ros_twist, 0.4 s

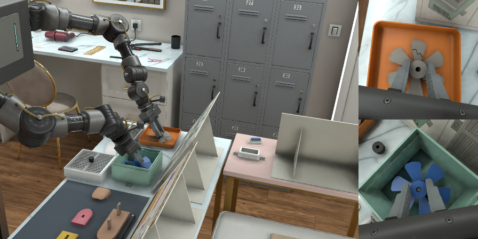R 591 104 65, 31 43 -85, 82 -57 0, 27. L 586 397 33, 52 -5 -85, -10 -99 0, 29. Camera 1084 -1203 917, -22 87 -44, 96 27 5

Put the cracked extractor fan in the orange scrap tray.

right_twist: {linear: {x: 0.000, y: 0.000, z: -0.025}, angular: {x: 0.00, y: 0.00, z: 0.00}}
right_gripper: {position: 0.000}
left_twist: {linear: {x: 0.000, y: 0.000, z: 0.000}, angular: {x: 0.00, y: 0.00, z: 0.00}}
left_gripper: {position: 0.000}
